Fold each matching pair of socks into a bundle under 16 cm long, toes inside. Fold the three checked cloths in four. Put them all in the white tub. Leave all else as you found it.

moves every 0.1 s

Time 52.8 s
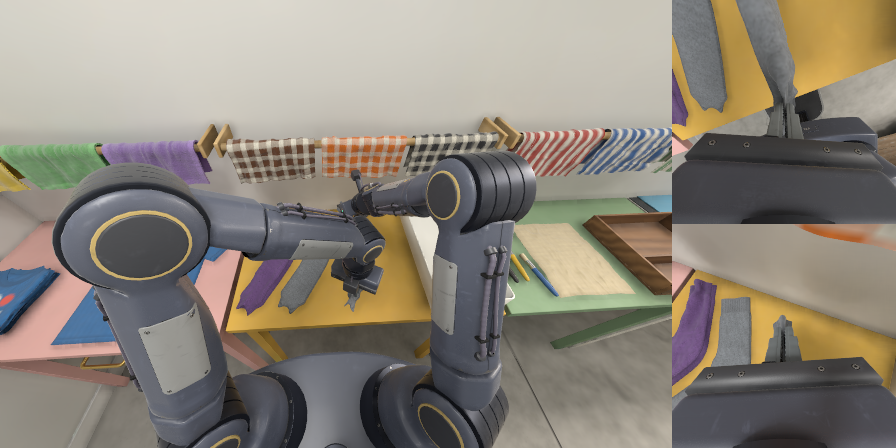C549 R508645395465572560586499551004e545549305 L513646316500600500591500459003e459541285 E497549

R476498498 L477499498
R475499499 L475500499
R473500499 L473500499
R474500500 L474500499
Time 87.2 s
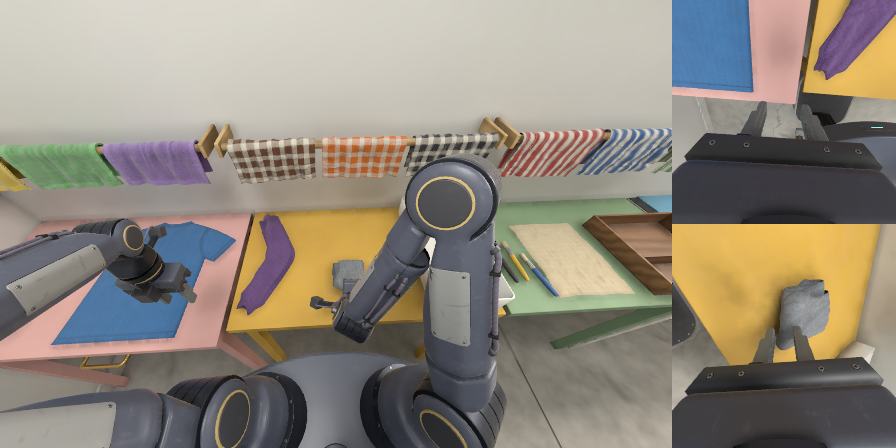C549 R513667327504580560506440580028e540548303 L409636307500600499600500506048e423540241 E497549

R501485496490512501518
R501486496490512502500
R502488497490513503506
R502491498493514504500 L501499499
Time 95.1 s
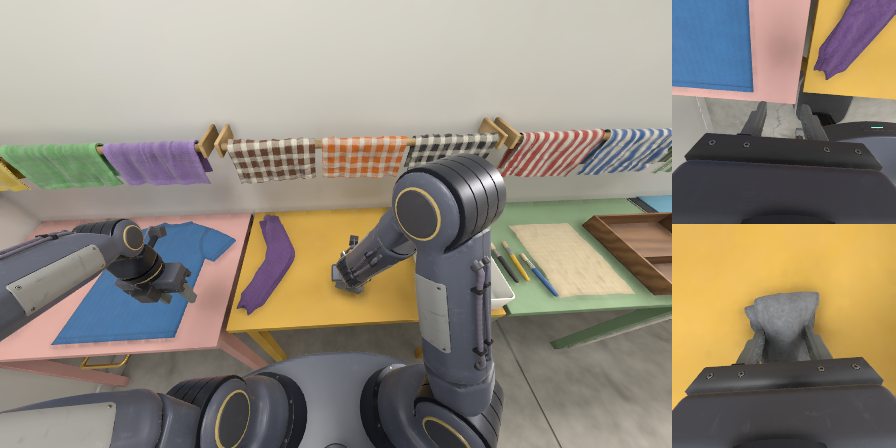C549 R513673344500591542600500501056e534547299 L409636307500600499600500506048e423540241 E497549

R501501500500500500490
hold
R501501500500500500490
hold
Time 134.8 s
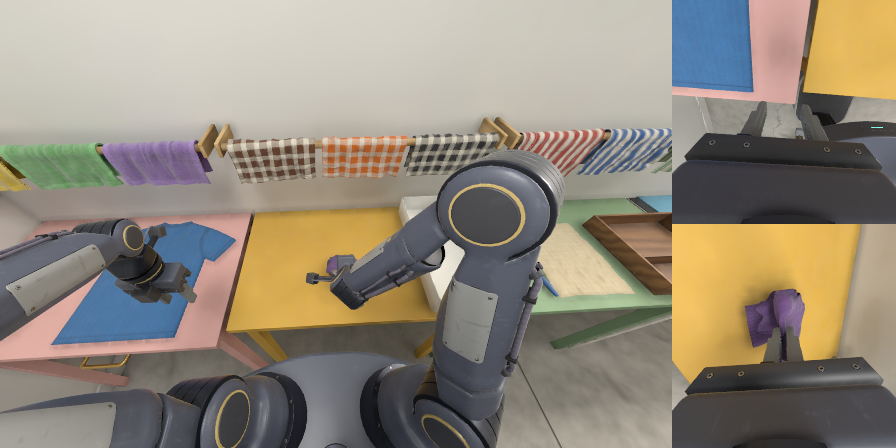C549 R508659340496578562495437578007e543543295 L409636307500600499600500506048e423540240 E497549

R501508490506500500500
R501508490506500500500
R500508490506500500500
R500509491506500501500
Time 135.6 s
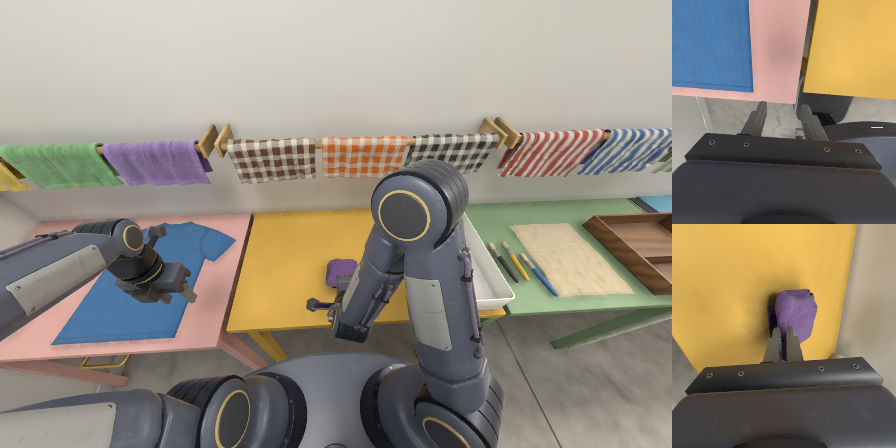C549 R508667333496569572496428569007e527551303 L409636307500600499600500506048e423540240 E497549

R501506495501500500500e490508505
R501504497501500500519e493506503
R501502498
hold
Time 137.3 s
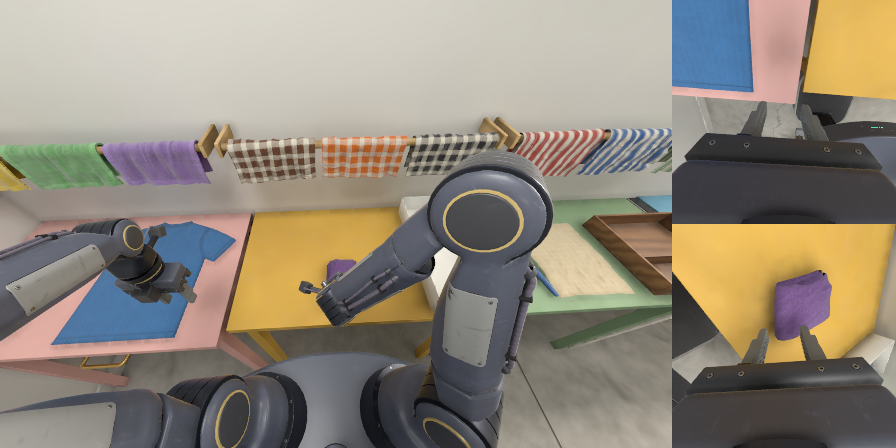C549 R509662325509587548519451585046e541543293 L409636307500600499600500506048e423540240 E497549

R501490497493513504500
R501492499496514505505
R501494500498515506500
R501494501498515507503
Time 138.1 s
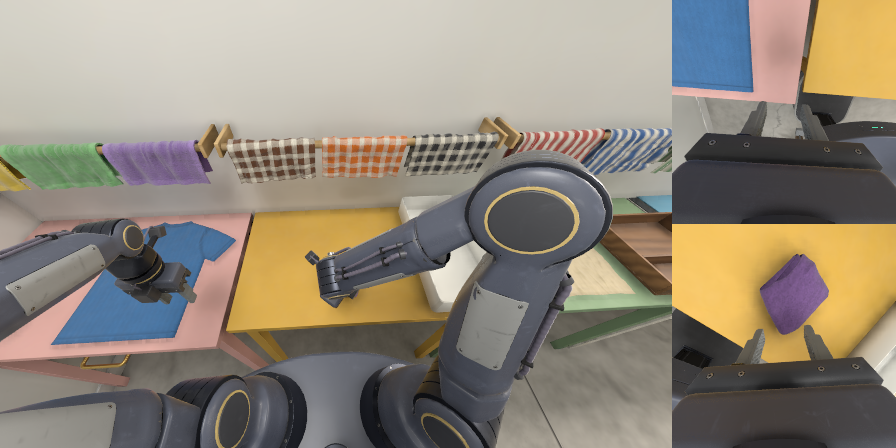C549 R509656326511593535560465572057e549541291 L409636307500600499600500506048e423540240 E497549

R500495503498514507500
R500495504498514507505
R500495505498515507500
R500496505498515506503
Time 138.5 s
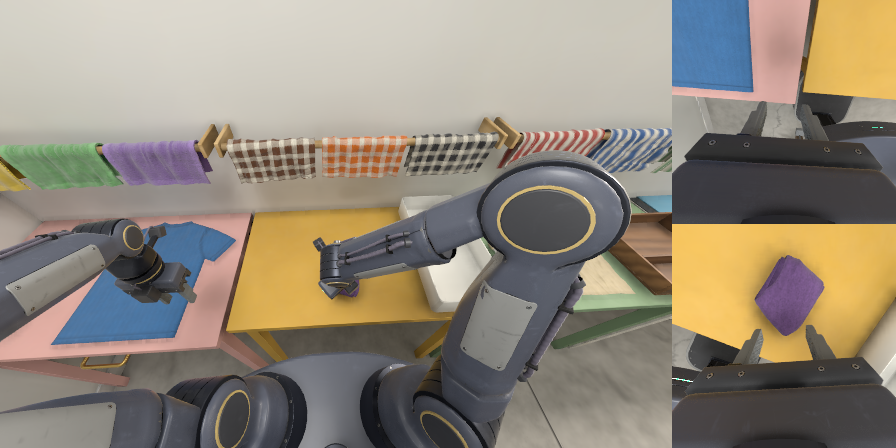C549 R508654328509595530577474559065e552541291 L409636307500600499600500506048e423540240 E497549

R501496505498514506500
R501496505499514506503
R500497506499515507500
R500497507498515507503
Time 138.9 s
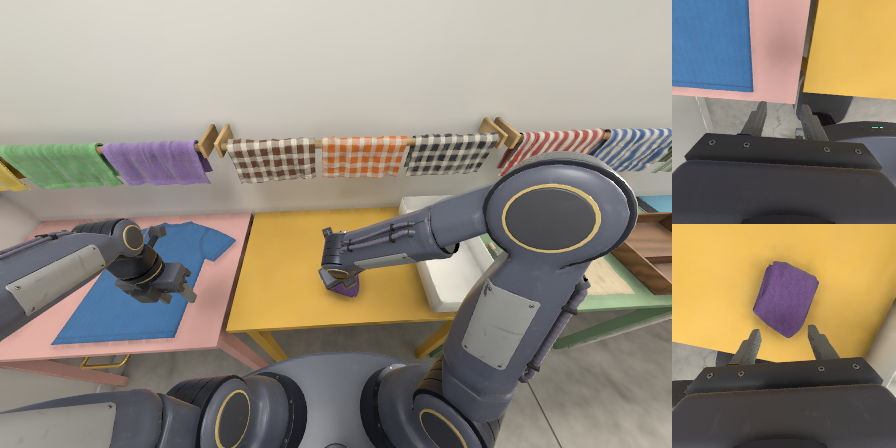C549 R508653331506596526590483541071e554541291 L409636307500600499600500506048e423540240 E497549

R501497507498514506500
R501497508498514506503
R500498508499514507500
R500499508499514507500
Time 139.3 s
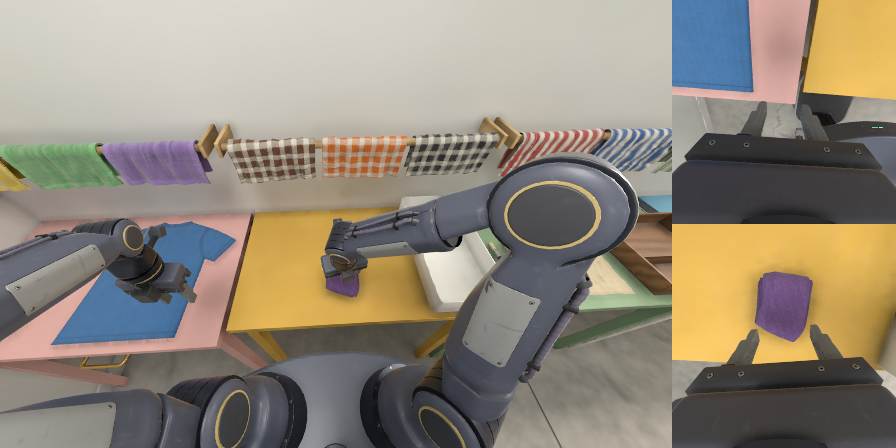C549 R508652335502597523597493522074e555541292 L409636307500600499600500506048e423540240 E497549

R501499507499513506500
R501499506498512505500
R501499505499508503500
R501500503500504502503
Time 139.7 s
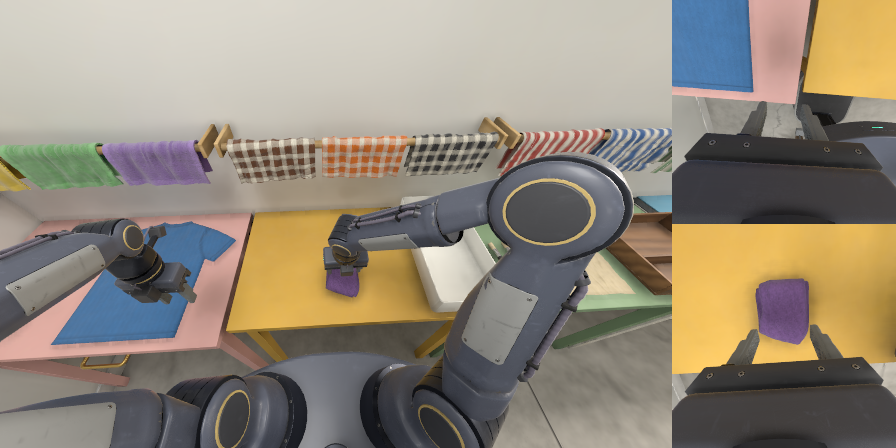C549 R508652337499598521600499507074e556542293 L409636307500600499600500506048e423540240 E497549

R501499501500502501500
R500499499
hold
hold
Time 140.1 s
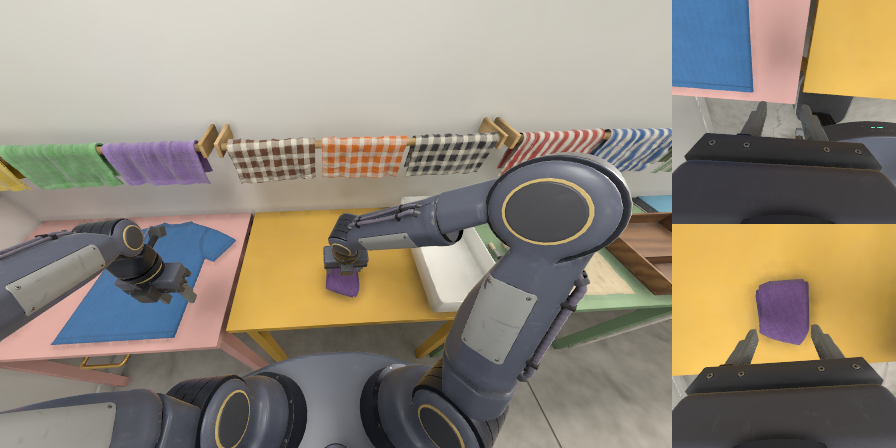C549 R508652337499598521600500506077e556542293 L409636307500600499600500506048e423540240 E497549

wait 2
R501502500501500501500
R501507501503500501500
R501513503506500500500
R500518504508500500500
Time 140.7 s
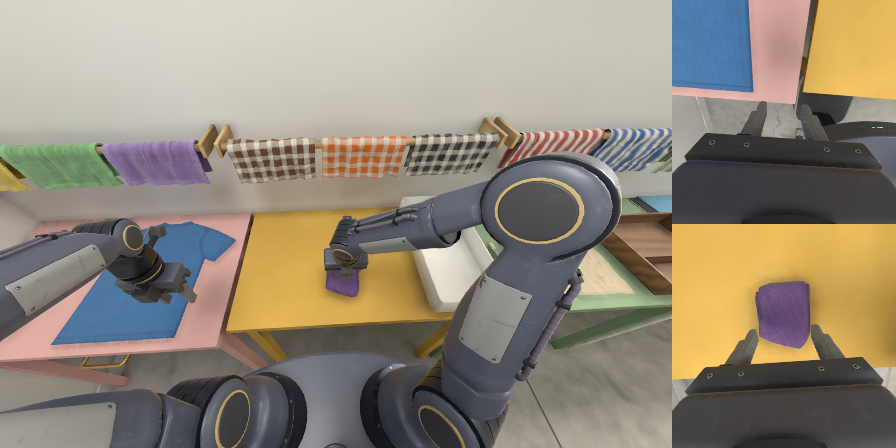C549 R508655338498597525600500506077e554542293 L409636307500600499600501506048e423540240 E497549

R500522505510500501500
R500523506510500501500
R500522505508500501500
R500518504505500500500
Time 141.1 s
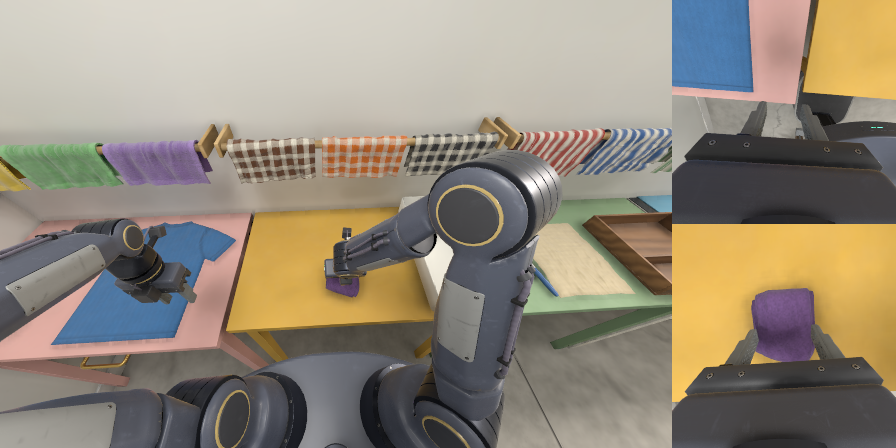C549 R508665341497593537600500506077e540543294 L409636307500600499600501506048e423540240 E497549

R500512503504500500500
R501507502
R501503500
hold
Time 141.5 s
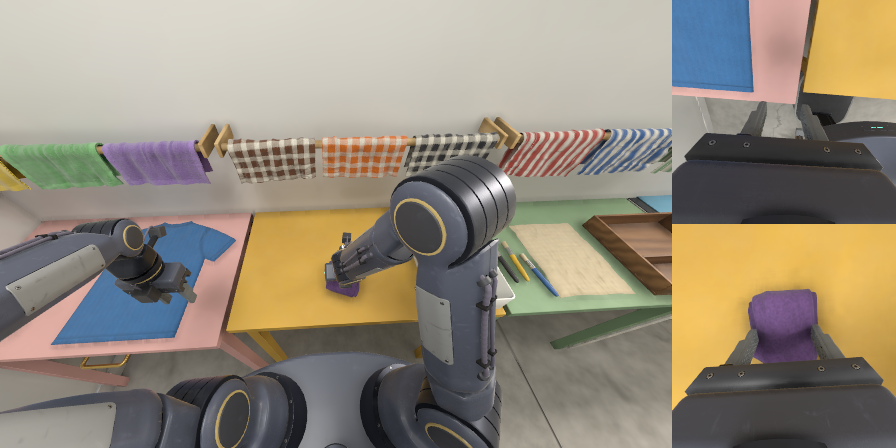C549 R508669342497591540600500506077e532545293 L409636307500600499600500506048e423540240 E497549

hold
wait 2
R501501500
hold
R500501500
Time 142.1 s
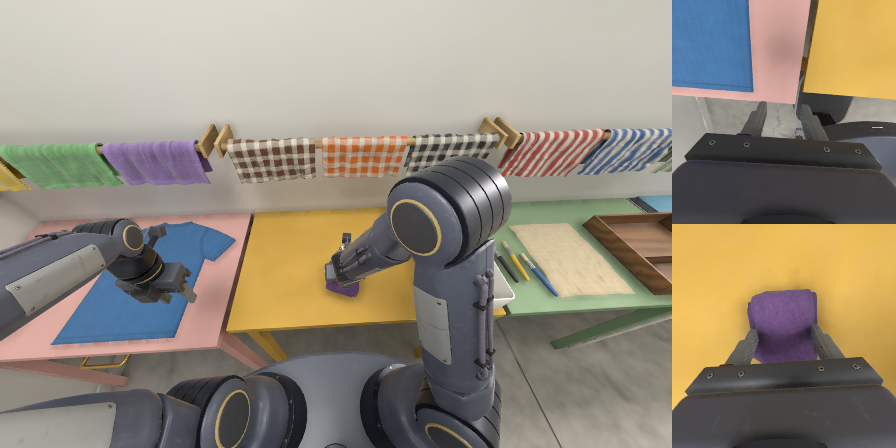C549 R508670342497591540600500506077e531545293 L409636307500600499600500506048e423540240 E497549

R500501500
R501502500
R501502501
hold
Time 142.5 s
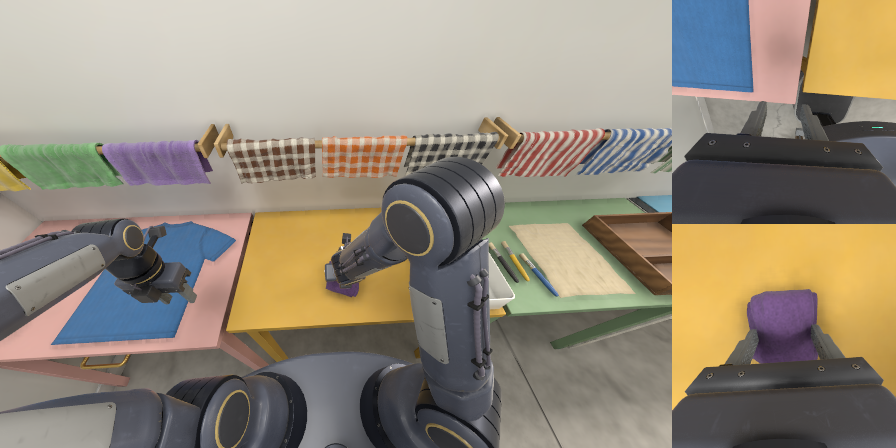C549 R508670343497591540600500506077e529545294 L409636307500600499600500506048e423540240 E497549

R500501500
R501502500
R501502500
R501502500
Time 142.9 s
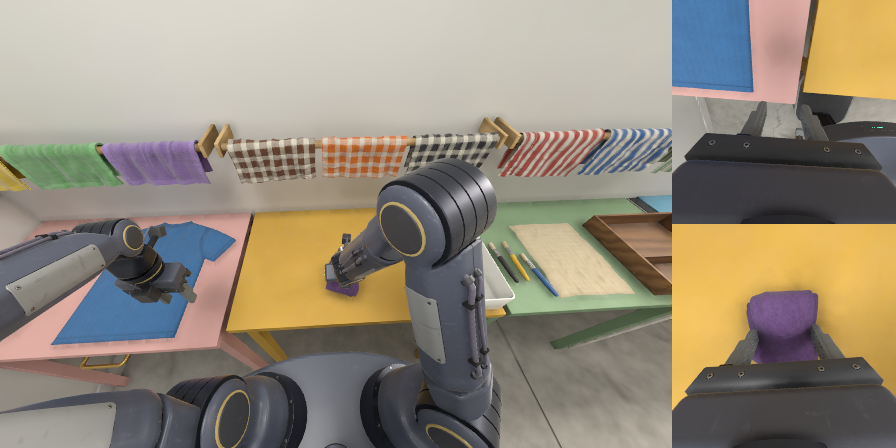C549 R508671343497591540600500506077e528546294 L409636307500600499600500506048e423540240 E497549

hold
R500501500
R500501501501500500496
R501502501
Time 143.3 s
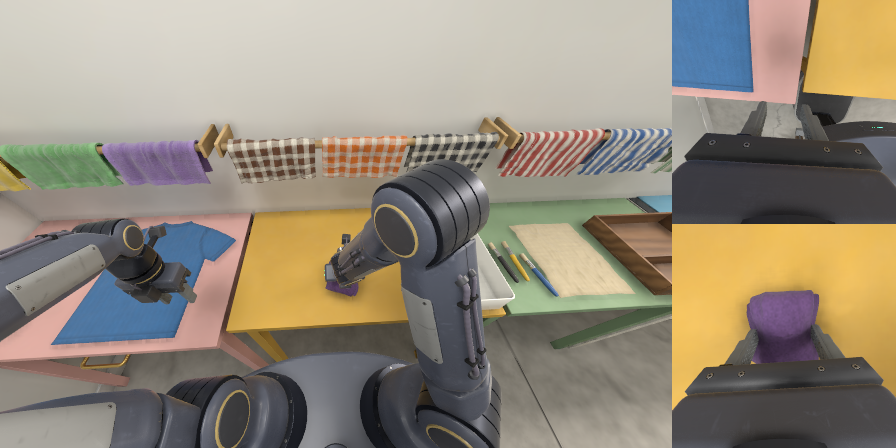C549 R508672344497591541600500506077e526547294 L409636307500600499600500506048e423540240 E497549

R501502500
hold
R501501500
R501501500500500500496
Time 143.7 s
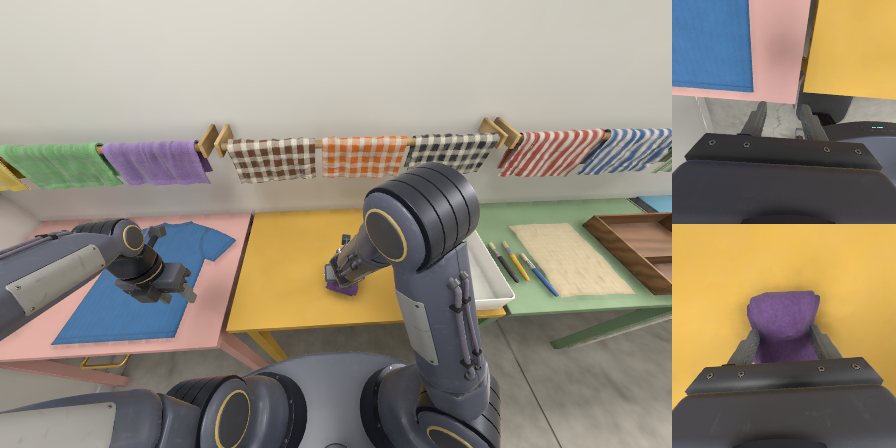C549 R508673344497591541600500506073e524547293 L409636307500600499600500506048e423540240 E497549

hold
R501501500500500500496
hold
R501501499500500500496
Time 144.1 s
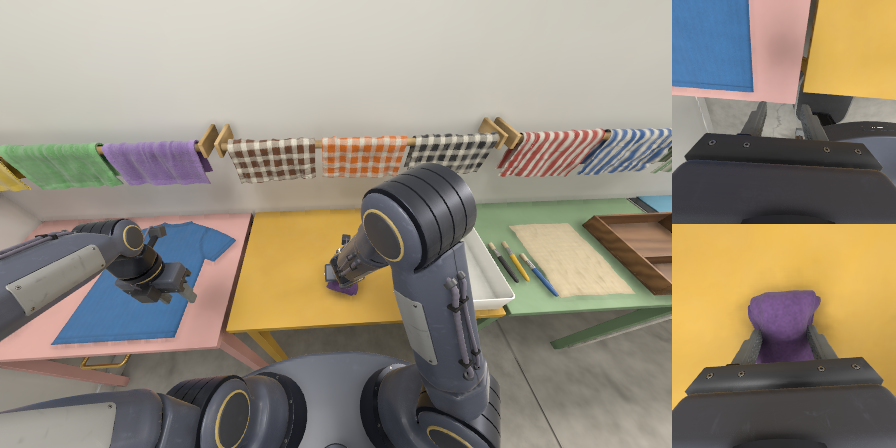C549 R508673344497591541600500506065e524547294 L409636307500600499600500506048e423540240 E497549

R502501499
R502501500500500500496
hold
R501502500500500499496
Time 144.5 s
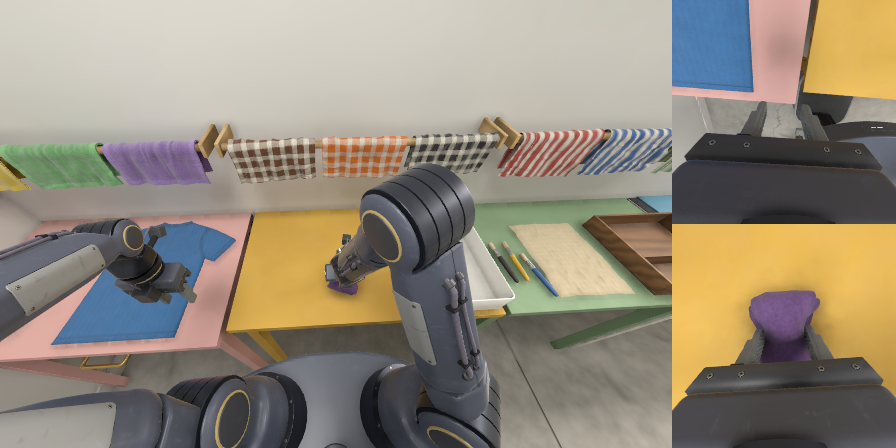C549 R508673344496591541600501506058e524547293 L409636307500600499600500506048e423540240 E497549

hold
R502501499500500500496
R502501499
hold
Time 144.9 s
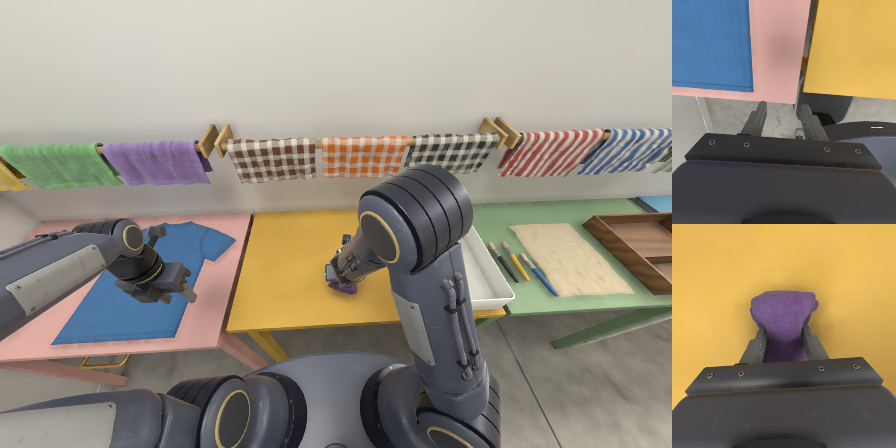C549 R508673344496591541600501506051e523548293 L409636307500600499600500506048e423540240 E497549

R501502499
hold
hold
hold
R501502500
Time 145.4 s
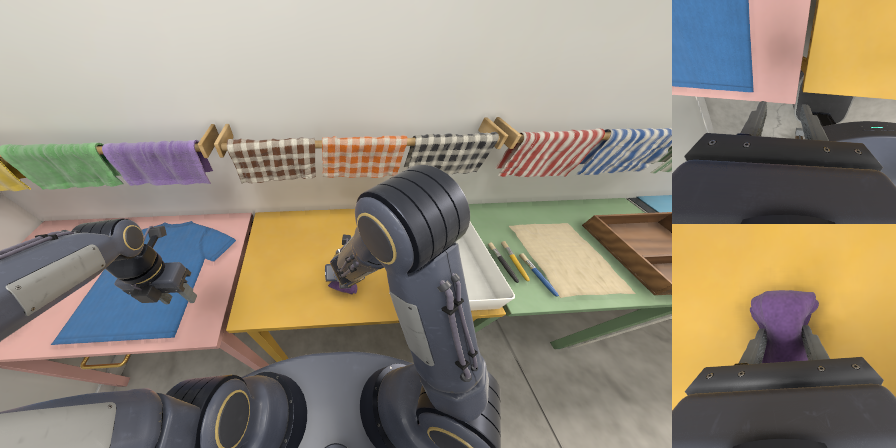C549 R508674345496591541600501506051e522548293 L409636307500600499600500506048e423540240 E497549

hold
hold
hold
hold
R501501499
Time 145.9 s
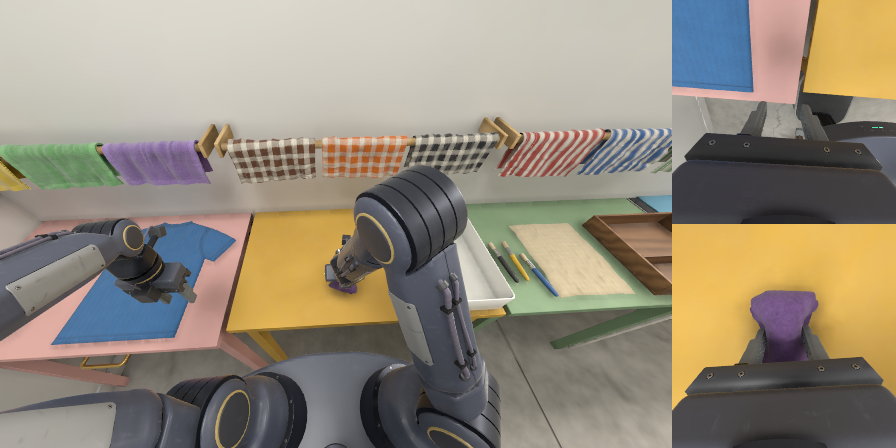C549 R508674345497591541600501506051e522548293 L409636307500600499600500506048e423540240 E497549

R501501499
R501502500
hold
hold
hold
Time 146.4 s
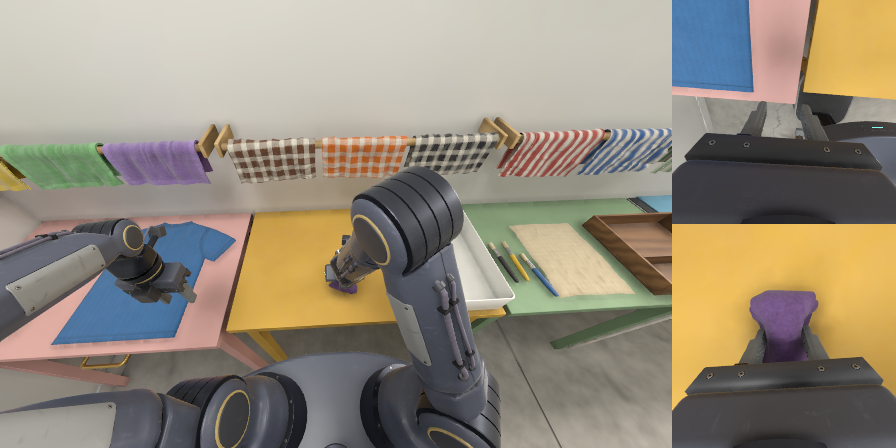C549 R508674345497591541600501507051e521548293 L409636307500600499600500506048e423540240 E497549

hold
R501501499500500500496
hold
hold
R501501500499500500496
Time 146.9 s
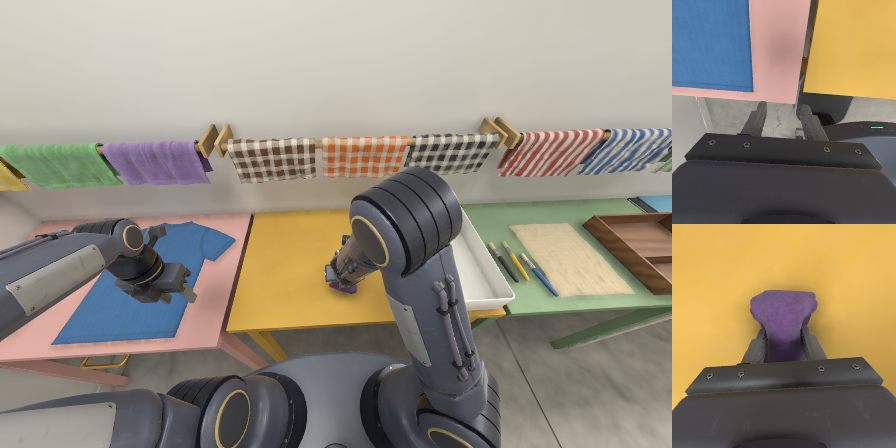C549 R508674345497591541600500506047e521548293 L409636307500600499600500506048e423540240 E497549

hold
R501501500500500500496
hold
R500502499500500500496
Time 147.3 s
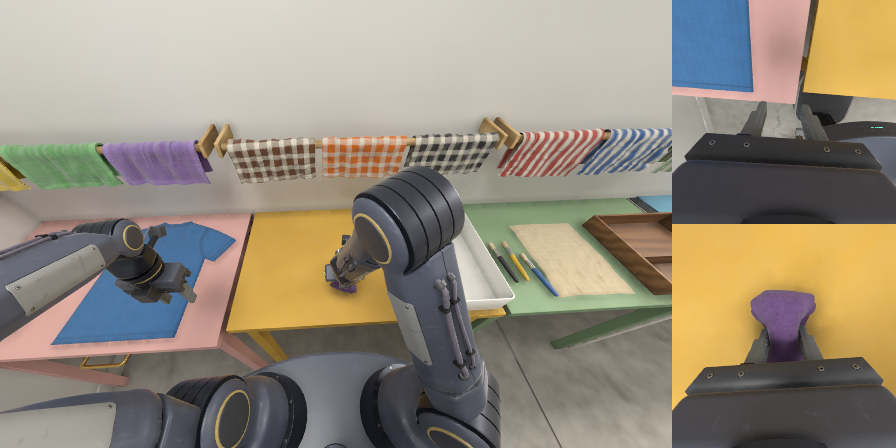C549 R508674345497591541600500506041e521548294 L409636307500600499600500506048e423540240 E497549

hold
R500501499500500500496
hold
R500501499499500501496
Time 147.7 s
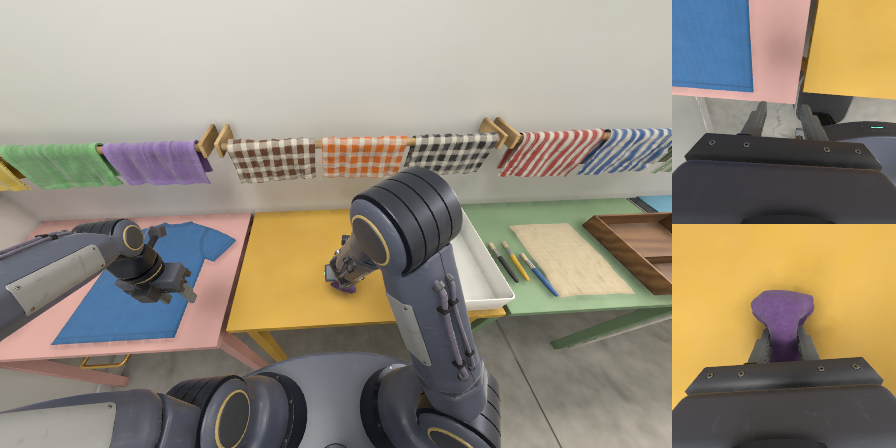C549 R508674345498591541600500506035e521548293 L409636307500600499600500506048e423540240 E497549

hold
R501502500500500500496
R501502499500500500500
R500501499500500500496
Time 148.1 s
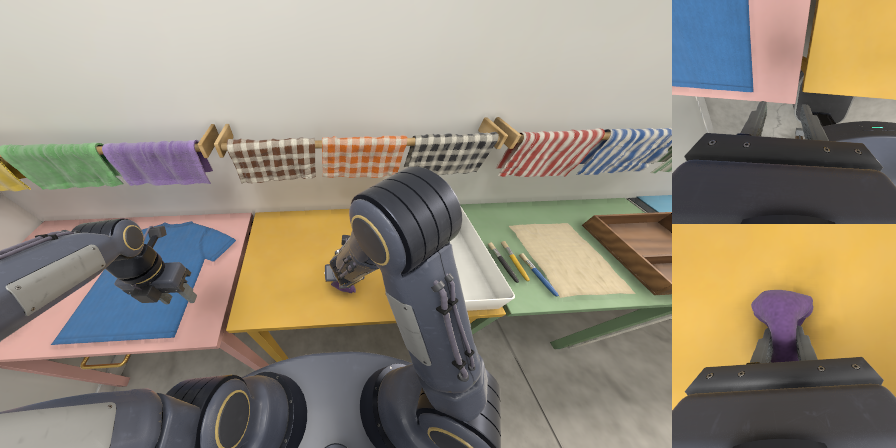C549 R508674345498591541600500506030e521548293 L409636307500600499600500506048e423540241 E497549

hold
R500502499499500500496
hold
hold
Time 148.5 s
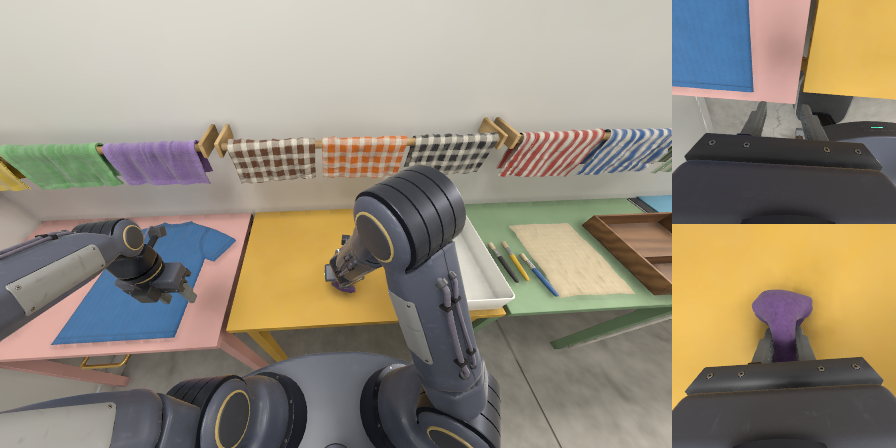C549 R508674345498591541600500506028e522548294 L409636307500600499600500506048e423540240 E497549

R500501499
R501501499500500501496
hold
R500501499500499500506
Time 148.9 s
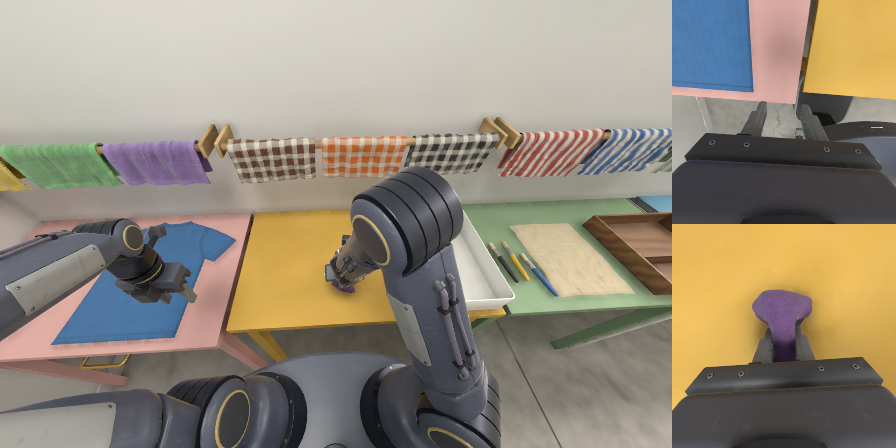C549 R508674345497591541600500506027e521548293 L409636307500600499600500506048e423540240 E497549

hold
hold
hold
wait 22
R501497500499500501500
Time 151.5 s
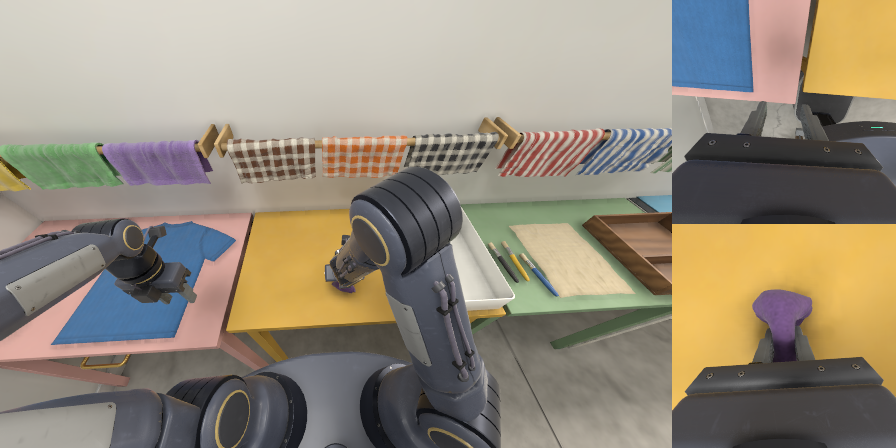C549 R508674345498591541600500506026e521548293 L409636307500600499600500506048e423540240 E497549

R501492500
R503485502498500500506
R504477502497500500500
R507473503496500500500
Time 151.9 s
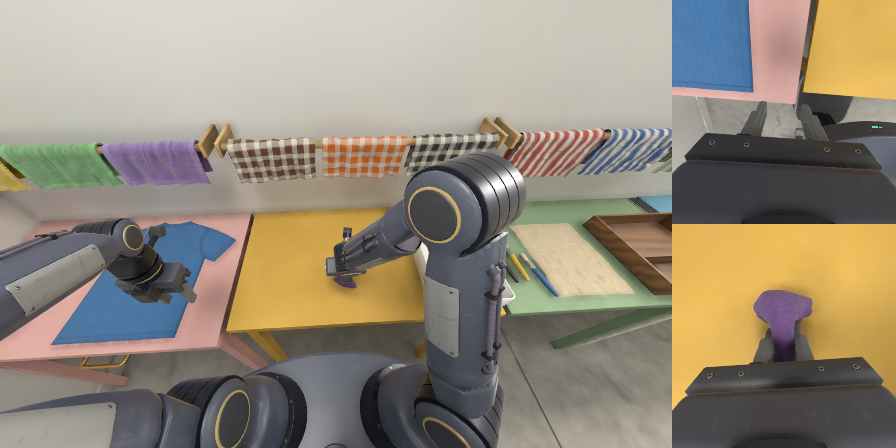C549 R509667346497592538600500506025e536545297 L409636307500600499600500506048e423540240 E497549

R509473504497500500506
R511474505498500500500
R514475507
R518478508499500500500
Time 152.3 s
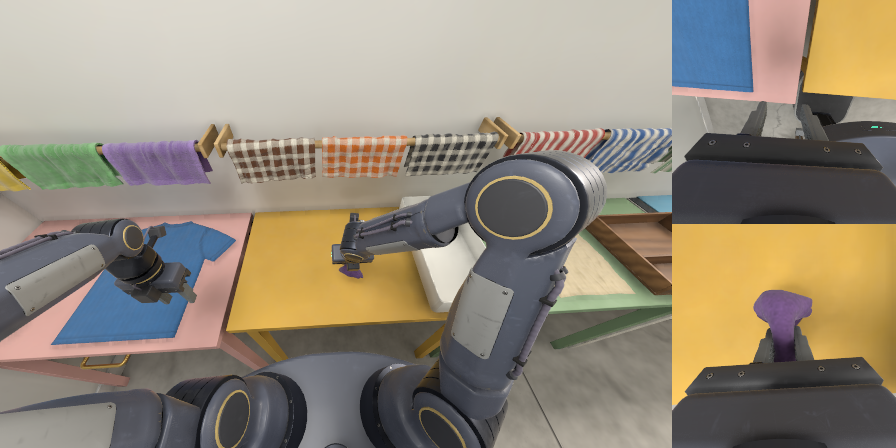C549 R514656349498593535600500506025e552542295 L409636307500600499600500506048e423540240 E497549

R522478509
R525479510
R526481511
R529483512499500500500
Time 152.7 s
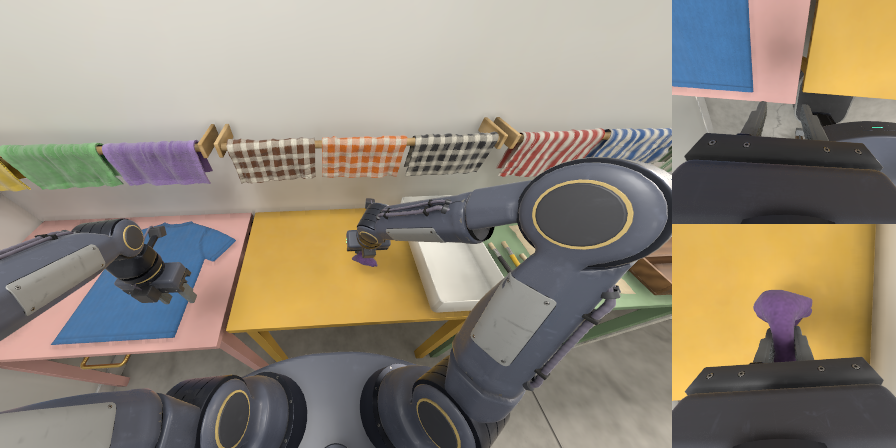C549 R524648353498594535600500506025e563541290 L409636307500600499600500506048e423540240 E497549

R529486511
R530489512
R529493511
R529496512
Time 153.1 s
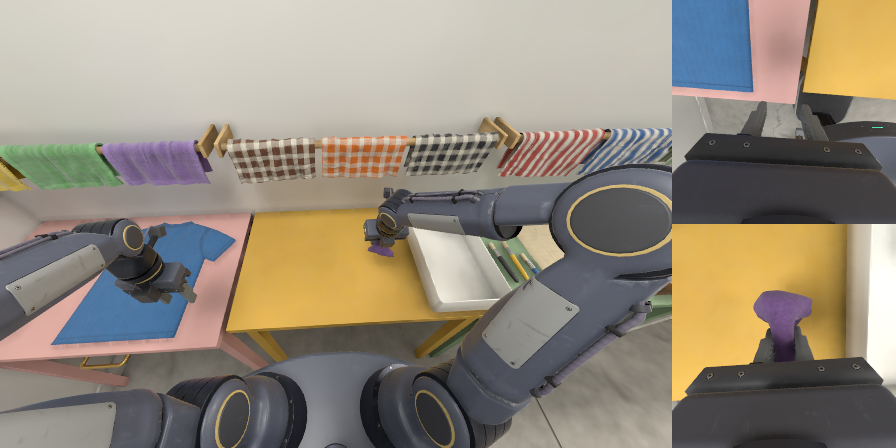C549 R536644359497594534600501506025e570541286 L409636307500600499600500506048e423540240 E497549

R528498512
R528499513501500500500
R530499513
R531499513501500500500
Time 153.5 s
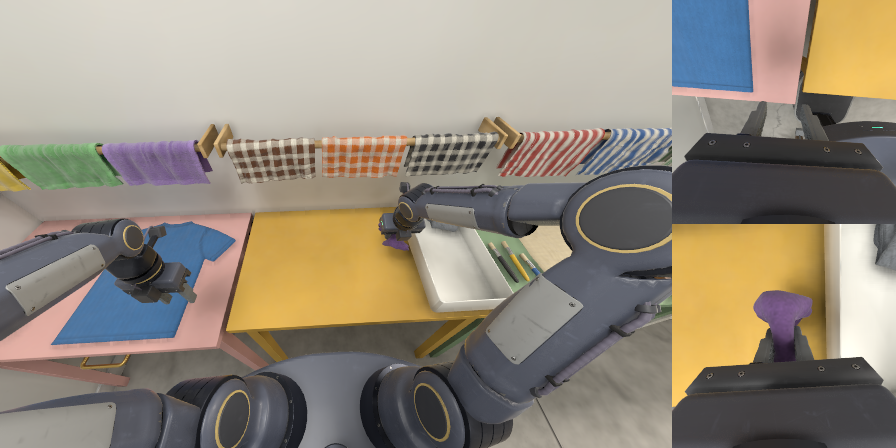C549 R548644364498594534600500506025e574542286 L409636307500600499600500506048e423540240 E497549

R531499514
R531499514501500500500
R530499514
R528499514502500500500
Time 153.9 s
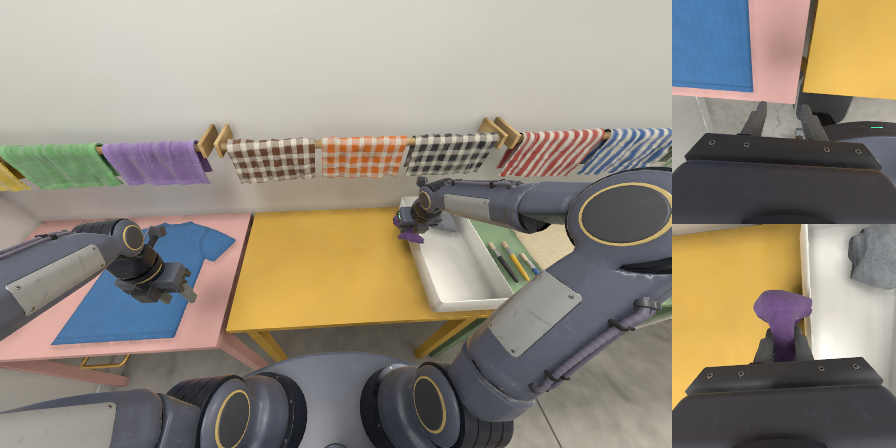C549 R561644371497594535600500506025e578544288 L409636307500600499600500506048e423540240 E497549

R527499515
R526499515
R525500516
R522500517501500500500
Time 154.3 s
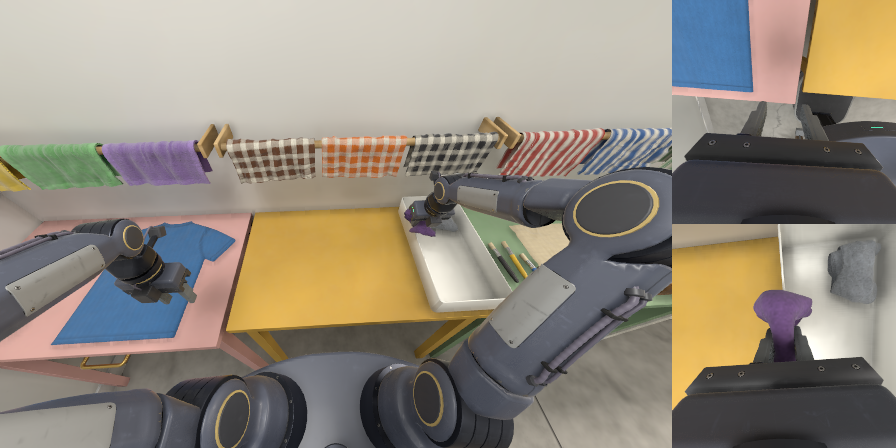C549 R572644378497593536600500506025e581546291 L409636307500600499600501506048e423540240 E497549

R519501519
R518504522501500500500
R517508524
R518513526501500500500
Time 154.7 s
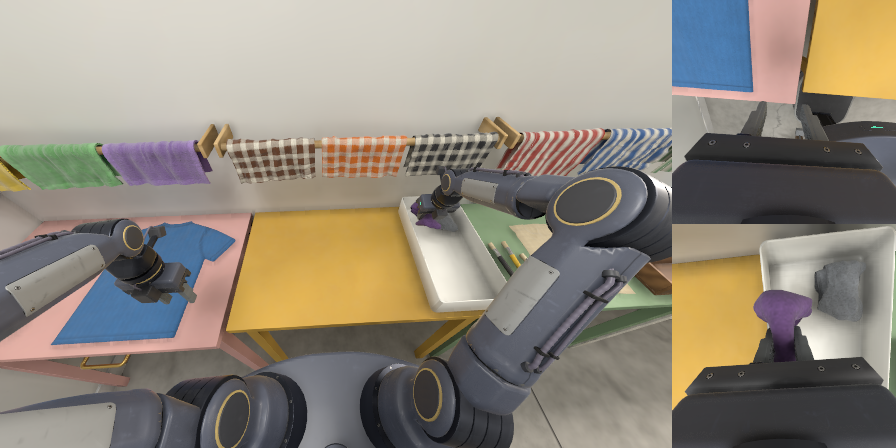C549 R579647388497593537600500506025e584551297 L409636307500600499600501506048e423540240 E497549

R516516526
R513518526502500500500
R509519524
R505520519
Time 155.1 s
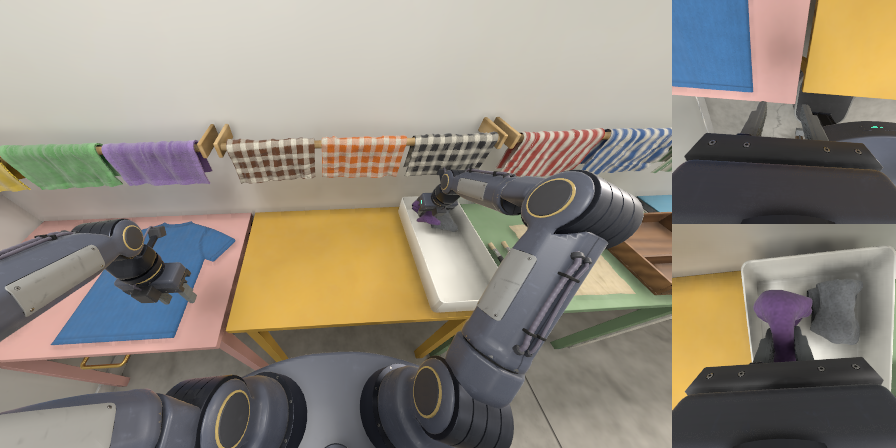C549 R584655398497592538600500506025e586559307 L408636307499600499600501506048e423540240 E497549

R502522516
R500524512
R500526510
R500526508
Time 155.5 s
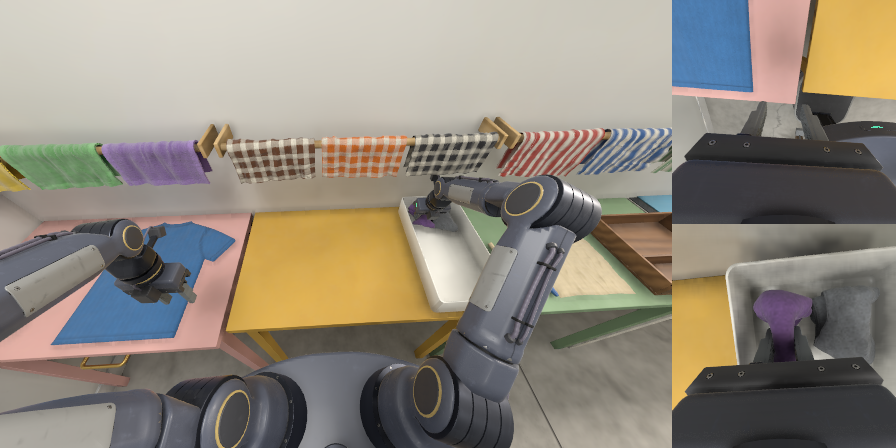C549 R584666404497592538600500506025e586567315 L409636307499600499600501506048e423540240 E497549

R500523506
R499517503
R499510501
R500504500
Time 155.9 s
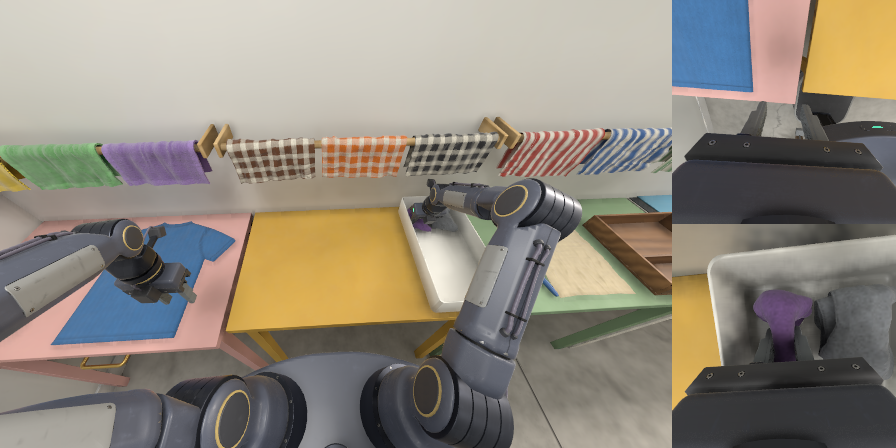C549 R584672405497592539600500506025e586572319 L409636307499600499600501506048e423540240 E497549

hold
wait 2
R500501499500500500520
R500502499500500500540
R500501499500500500540
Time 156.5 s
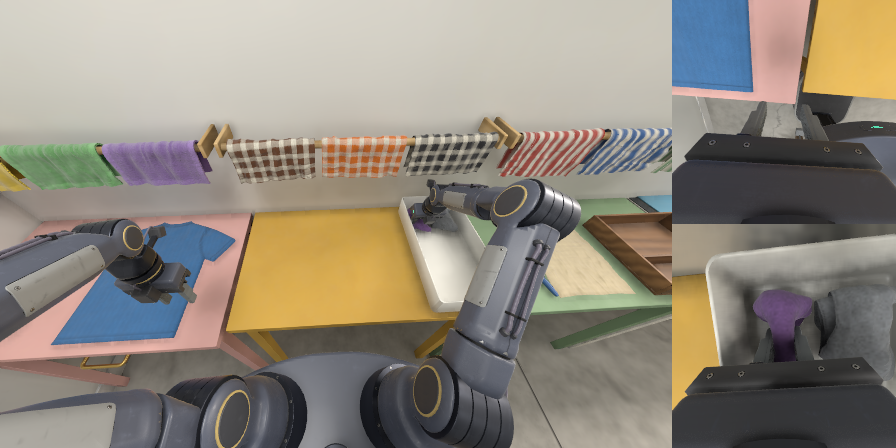C549 R584673405497592539600500506025e586572319 L409636307500600499600501506048e423540240 E497549

R500501499500500500540
R500501499499500500540
R500500499499500500532
hold
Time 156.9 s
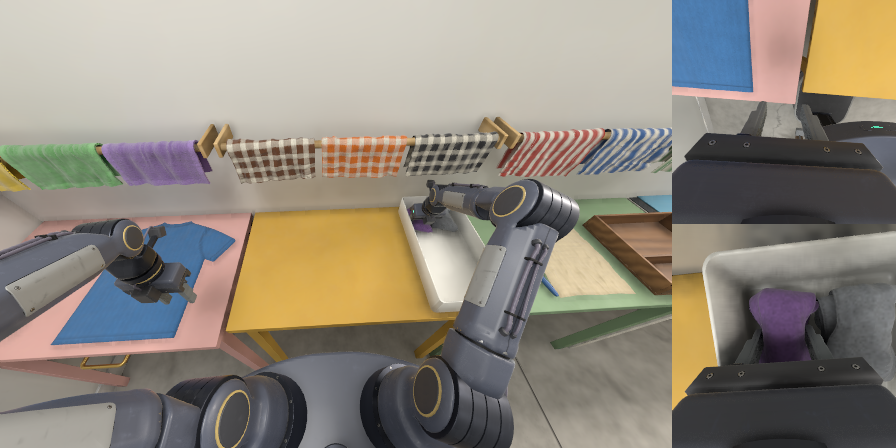C549 R584673405498592538600500506065e586572320 L409636307499600499600501506048e423540240 E497549

hold
hold
hold
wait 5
R499500499
